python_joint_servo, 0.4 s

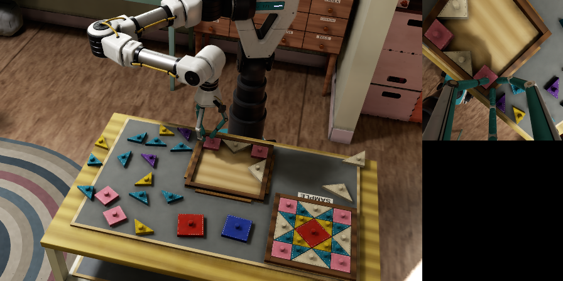R joints 83 68 -76 122 -93 94 -31, 409 -244 882, 2 1 -100, -10 -100 -1, 20, tips 0 -16 199, 14 8 199, -15 9 199. Torso joints 289. Base. Camera 1579 -434 1992, -71 13 -69, 13 99 5
arm.servo_j([1.446, 1.190, -1.322, 2.137, -1.629, 1.638, -0.540])
arm.gripper.move(0.020)
arm.move_thumb(0.000, -0.016, 0.199)
arm.move_index(0.014, 0.008, 0.199)
arm.move_middle(-0.015, 0.009, 0.199)
torso.move(0.289)
base.move(0.000, 0.000, 0.000)

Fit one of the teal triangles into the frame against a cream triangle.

arm.servo_j([1.387, 1.373, -1.316, 2.056, -1.631, 1.587, -0.698])
arm.gripper.move(0.022)
arm.move_thumb(0.000, -0.017, 0.199)
arm.move_index(0.015, 0.009, 0.200)
